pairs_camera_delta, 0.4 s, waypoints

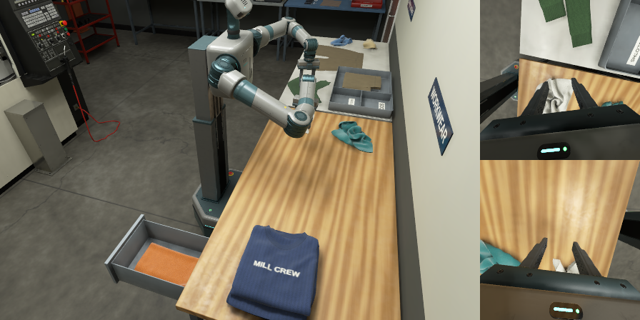R 352 -198 1785, 2 78 63, -90 -26 34, 65. L 425 -482 2052, 2 77 63, 100 -2 0, 59. Base. Camera 1941, -2 -77 -63

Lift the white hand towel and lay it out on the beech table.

R: position x=+47 y=-30 z=+127 rotation rx=+0.0 ry=-4.3 rz=-3.6 | L: position x=+0 y=+0 z=+0 | base forward=+0 left=+0 turn_left=+0.0
